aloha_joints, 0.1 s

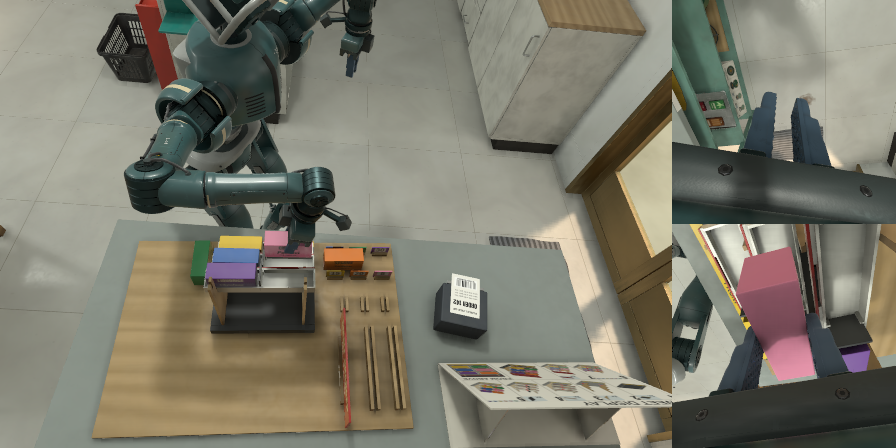R joints 135 57 -128 98 -66 104 5, 403 -356 243, -23 -11 -97, 47 -88 -1, 38. L joints 133 49 -94 122 -51 99 -100, 300 169 321, -1 -1 -100, -8 100 -1, 16. Torso joints 428. Base. Camera 651 -786 1086, -18 52 -84, 89 44 9
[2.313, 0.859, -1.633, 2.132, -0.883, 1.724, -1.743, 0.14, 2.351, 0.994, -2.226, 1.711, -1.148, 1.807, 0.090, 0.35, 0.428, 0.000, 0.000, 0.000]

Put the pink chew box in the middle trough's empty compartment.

[2.312, 0.861, -1.633, 2.134, -0.884, 1.723, -1.743, 0.14, 2.287, 1.014, -2.236, 1.754, -1.188, 1.729, 0.115, 0.00, 0.428, 0.000, 0.000, 0.000]
